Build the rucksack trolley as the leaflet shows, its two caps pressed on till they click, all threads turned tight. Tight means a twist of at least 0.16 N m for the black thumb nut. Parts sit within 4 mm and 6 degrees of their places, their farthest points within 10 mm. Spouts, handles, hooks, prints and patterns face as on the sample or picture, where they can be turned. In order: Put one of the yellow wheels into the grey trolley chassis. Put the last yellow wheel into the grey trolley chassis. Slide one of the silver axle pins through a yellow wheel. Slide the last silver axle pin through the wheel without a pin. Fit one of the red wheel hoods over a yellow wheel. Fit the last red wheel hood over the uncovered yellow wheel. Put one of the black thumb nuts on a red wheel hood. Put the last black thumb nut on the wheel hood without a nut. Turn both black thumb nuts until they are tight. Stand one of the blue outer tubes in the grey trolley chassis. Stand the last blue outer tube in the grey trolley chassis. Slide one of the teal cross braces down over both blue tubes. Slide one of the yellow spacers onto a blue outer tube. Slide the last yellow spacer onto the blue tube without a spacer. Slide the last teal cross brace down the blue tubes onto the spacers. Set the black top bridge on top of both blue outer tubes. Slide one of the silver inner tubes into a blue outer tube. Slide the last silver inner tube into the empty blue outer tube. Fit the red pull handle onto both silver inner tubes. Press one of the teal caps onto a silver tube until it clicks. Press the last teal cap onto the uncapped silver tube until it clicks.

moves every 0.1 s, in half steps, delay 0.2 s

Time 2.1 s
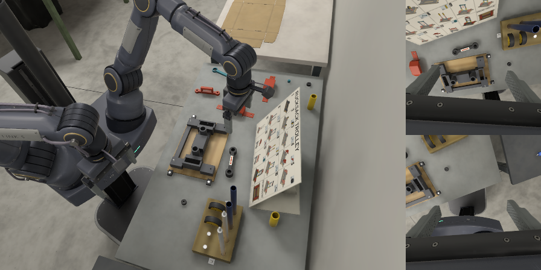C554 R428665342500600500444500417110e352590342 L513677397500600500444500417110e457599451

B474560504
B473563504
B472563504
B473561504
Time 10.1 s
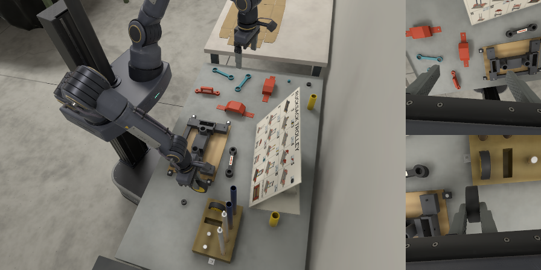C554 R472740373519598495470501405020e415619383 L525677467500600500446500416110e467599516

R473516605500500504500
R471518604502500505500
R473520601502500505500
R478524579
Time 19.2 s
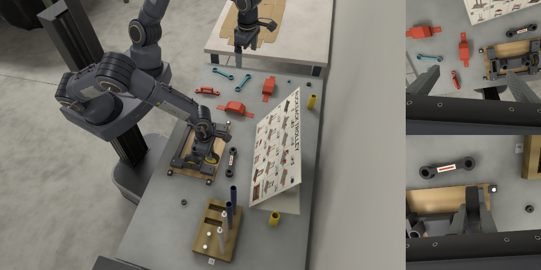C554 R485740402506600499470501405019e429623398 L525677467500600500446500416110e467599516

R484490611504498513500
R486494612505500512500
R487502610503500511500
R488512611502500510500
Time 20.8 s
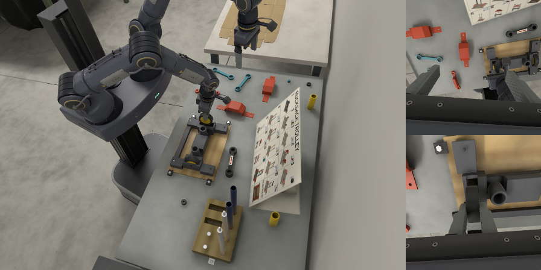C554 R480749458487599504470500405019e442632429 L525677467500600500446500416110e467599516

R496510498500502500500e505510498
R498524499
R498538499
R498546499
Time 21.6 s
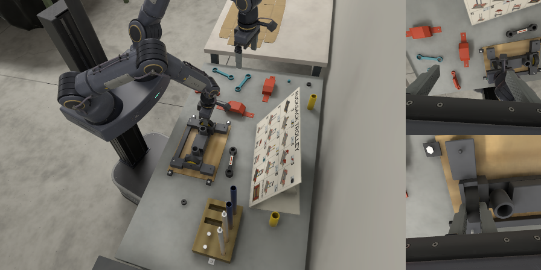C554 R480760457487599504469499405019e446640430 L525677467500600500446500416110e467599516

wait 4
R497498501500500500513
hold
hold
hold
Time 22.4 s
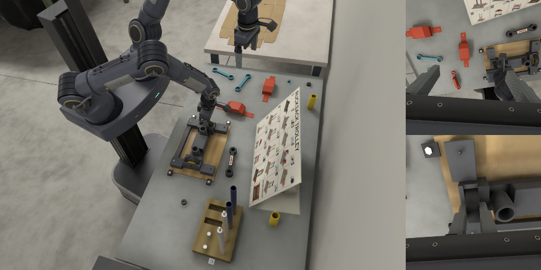C554 R480761457487599504469499405019e446641430 L525677467500600500446500416110e467599516

hold
hold
hold
hold
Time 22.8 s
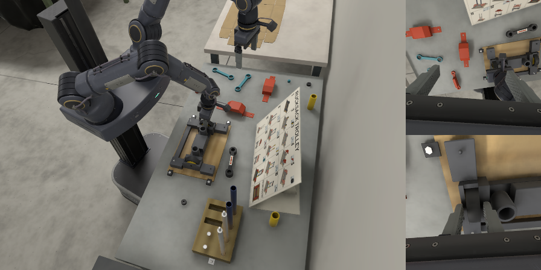C554 R480761457487599504469499405032e446641430 L525677467500600500446500416110e467599516

hold
hold
R496500498
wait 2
R496498498
hold
R498494499
R501476498
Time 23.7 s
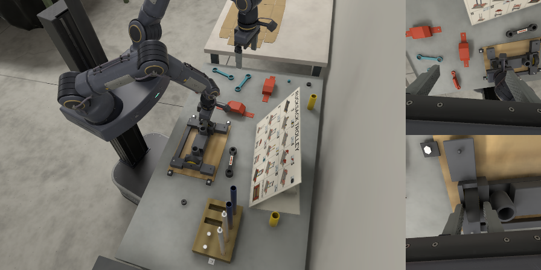C554 R479761457487599504469499405032e446640430 L525677467500600500446500416110e467599516

R505456496
R502452483
R498462465499500497500
R493472434496502494500
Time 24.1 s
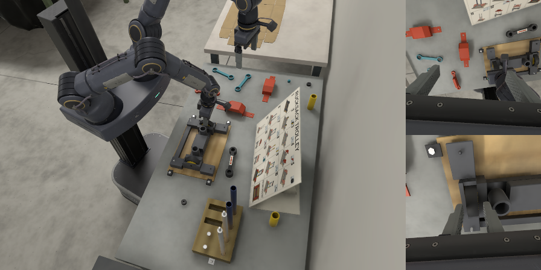C554 R480754456487599504470500405032e444636428 L525677467500600500446500416110e467599516

R493478409494504490500
R489482389491506487500
R488486386491506487500
R488488384489506486500
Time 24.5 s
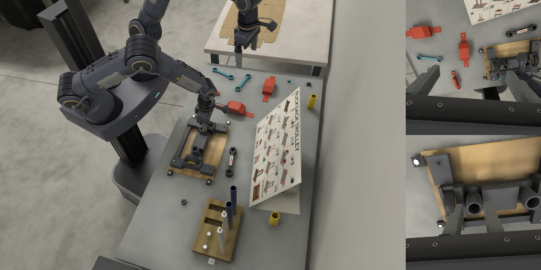C554 R479750439493600500467498406032e440628421 L525677467500600500446500416110e467599516

R489488385490506484500
R490490383490506484500
R492494384491506482500
R493496382489506481500
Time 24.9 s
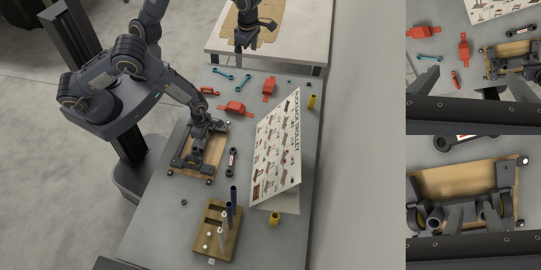C554 R478747416504600494463496407032e434622412 L525677467500600500446500416110e467599516

R492498384489506481500
R494500385489506481500
R494502385489508481500
R495504383490508479500
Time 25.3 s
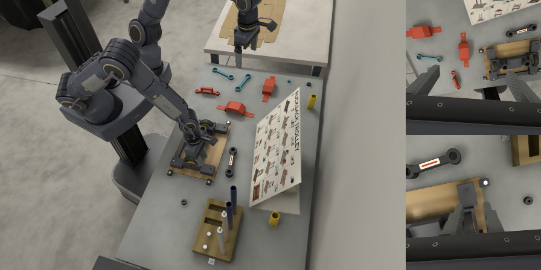C554 R477747394515598488459495409032e431621406 L525677467500600500446500416110e467599516

R494506385492506480500
R495508383492506480500
R496508384492506480500
R496508385491506482500
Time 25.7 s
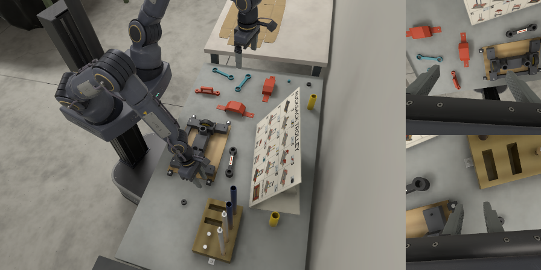C554 R476749367529594480453496412032e427624394 L525677467500600500446500416110e467599516

R495506387491506482500
R493506386491506482500
R494506389493504483500
R495508387495504484500
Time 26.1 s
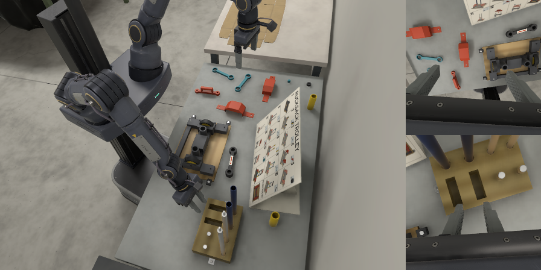C554 R475750347538589474450497414032e423628384 L525677467500600500446500416110e467599516

R494510389495504484500
R497512409497504489500
R500512435496502494500
R502508465
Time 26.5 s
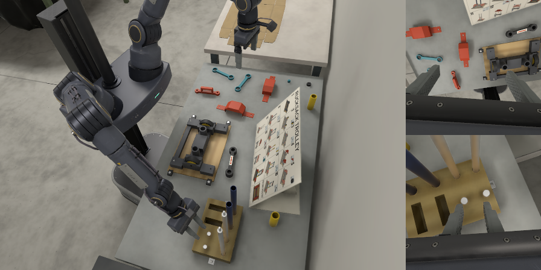C554 R474753324547583470447499415032e411637367 L525677466500600500446500416110e467599516

hold
R499498502
R499496502
hold
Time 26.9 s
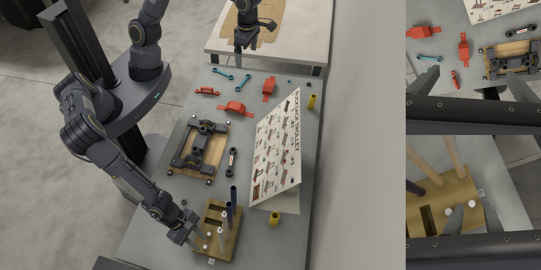C554 R475754317548582469446499416032e406644361 L525677467500600500446500416110e467599516

R502500501
R508512497501500498500
R518526496
R520532492
R518526491
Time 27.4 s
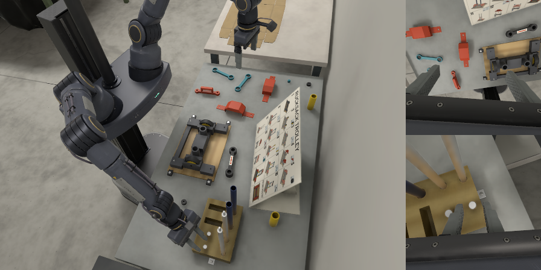C554 R477757316549582469446500416032e406647360 L525677467500600500446500416110e467599516

R508514493
hold
R501498503
hold
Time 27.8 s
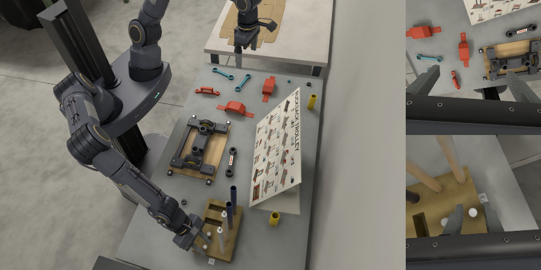C554 R479761315549582469446500416032e407653359 L525677466500600500446500416110e467599516

R499498502500500500467
R497498501
hold
hold
hold
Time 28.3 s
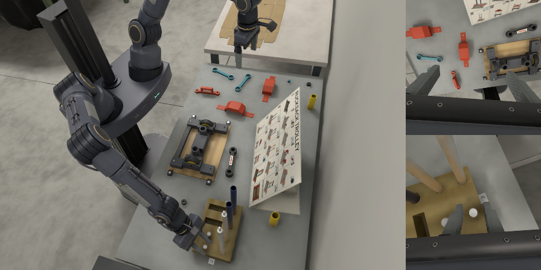C554 R479761315549582469446500416032e407653359 L525677467500600500446500416110e467599516

hold
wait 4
R500498504
hold
hold
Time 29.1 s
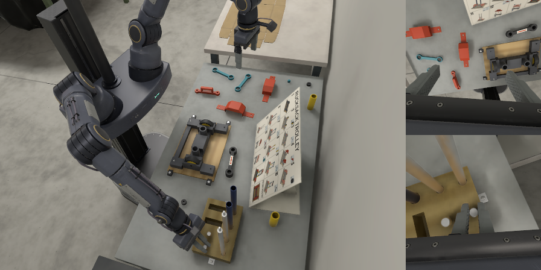C554 R479761315549582469446500416013e407653359 L525677467500600500446500416110e467599516

R501498503
hold
R499494502
R498472504
R498448504503500499500e475468496
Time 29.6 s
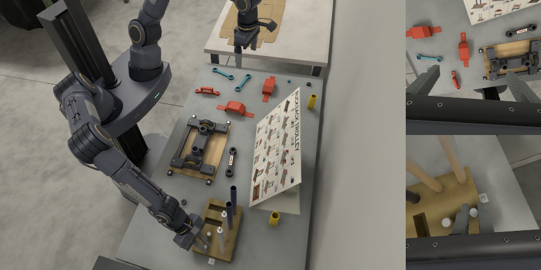C554 R479761315548582469446500416013e407652359 L525677466500600500446500416110e467599516

R497432510505502498500e462462492
R494430520511504497500e450464488
R487440538522506493500e438470484
R479450554531508491500
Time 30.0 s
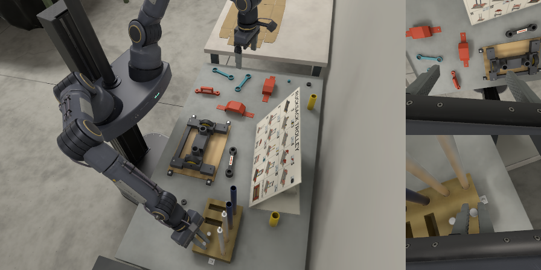C554 R479751316549582471446502416013e403647359 L525677466500600500446500416110e467599516

R474466565537508490500
R476476569539508490500
R477490567538508492500
R477498567539510493500
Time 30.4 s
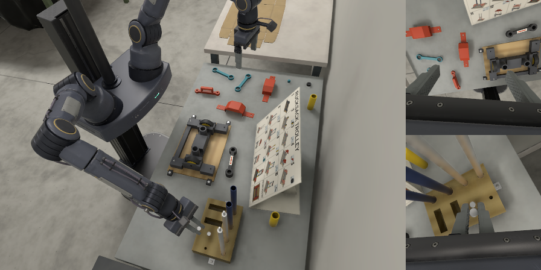C554 R475742329553584488441526423013e387641355 L525677467500600500446500416110e467599516

R478506565539510493500
R479510563539510493500
R480514562539508495500
R481516560538508497500
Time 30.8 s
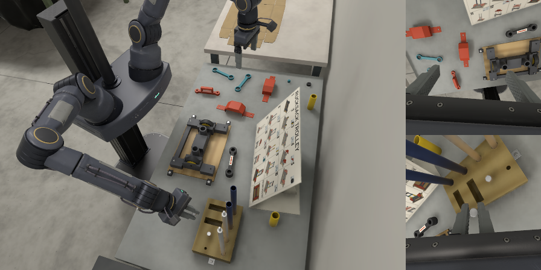C554 R470742342557582507438548438013e376646351 L525677466500600500446500416110e467599516

R482518558538508497500
R483516556538508497500
R482518558539508498500
R483520556539508498500
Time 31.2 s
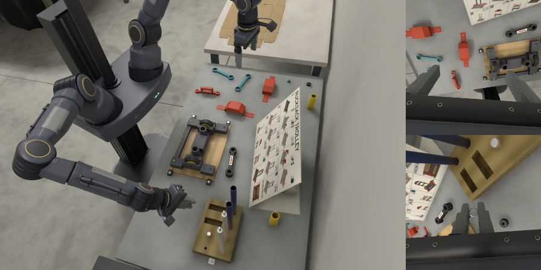C554 R467746352559577523436562455013e370653349 L525677466500600500446500416110e467599516

R483522556539508498500
R483522556538506499500e471568496
R483524559538506499500
R484528557538506501500
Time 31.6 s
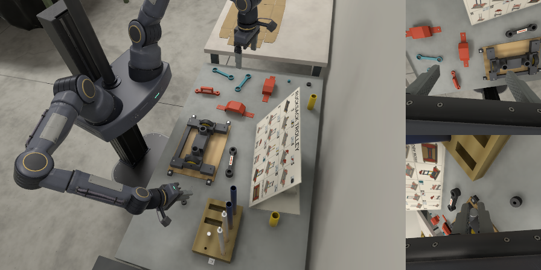C554 R464750364562567540435573478013e364664347 L525677466500600500446500416110e467599516

R486532558539506502500
R487534561539504502500
R487538561539504502500
R490540560537502503500
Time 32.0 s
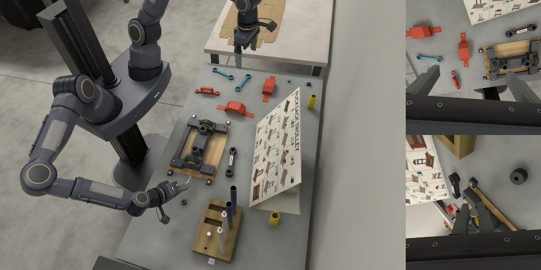C554 R460757377564553556434575504013e358682348 L525677466500600500446500416110e467598516

R494538555529502504500
R500532545519502503500
R501516525509500500500
hold
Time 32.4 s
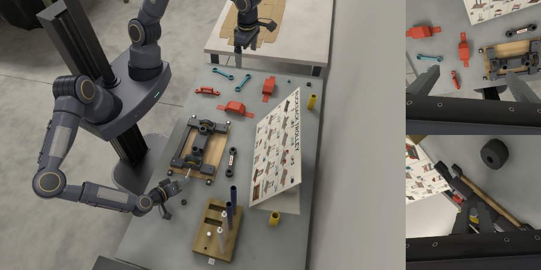C554 R459765388564541565433571521013e359695351 L525677466500600500446500416110e467598516

R500498500500500500500
hold
hold
R500500504
R501500507497500501500
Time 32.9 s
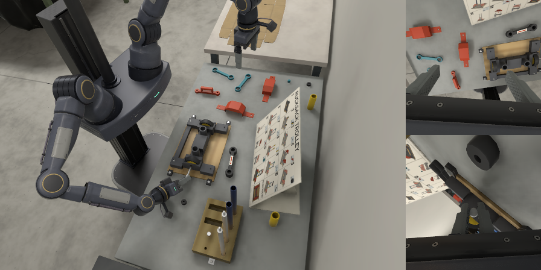C554 R460766389564540566433571522013e359696351 L525677466500600500446500416110e467598516

R503500513
R503498515
R506498528
R511498539
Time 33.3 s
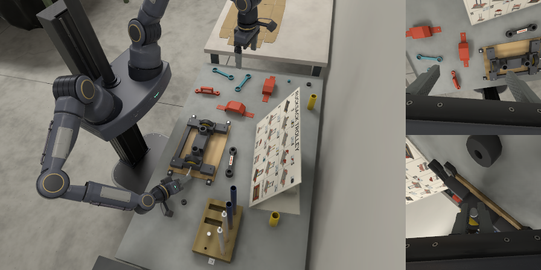C554 R460766391563541566432571521013e360695351 L525677466500600500446500416110e467598516

R514498548
R512498542
R510498530
R505498516
